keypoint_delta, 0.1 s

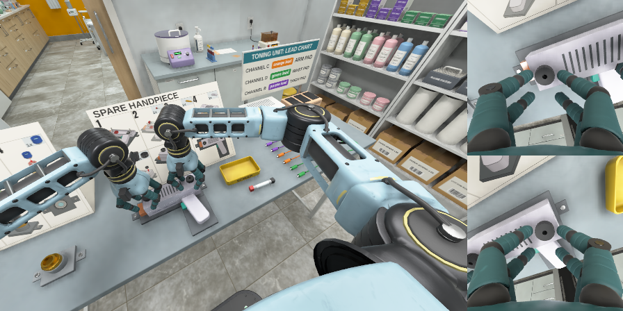R -142 456 324, 0 100 -4, 100 0 8, 32, tips 19 -24 131, 19 24 131, -19 23 131, -19 -23 131. L -258 458 256, 0 100 3, 98 -1 17, 32, tips 19 24 131, 19 -24 131, -19 -23 131, -19 23 131. Base. Camera 535, 0 72 70, 100 0 0

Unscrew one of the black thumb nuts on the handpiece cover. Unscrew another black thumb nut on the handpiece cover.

R495499507496500523481500460t500500500i500500500m500500500r500500500 L483501497501499478518499538t500500500i500500500m500500500r500500500 B500500500
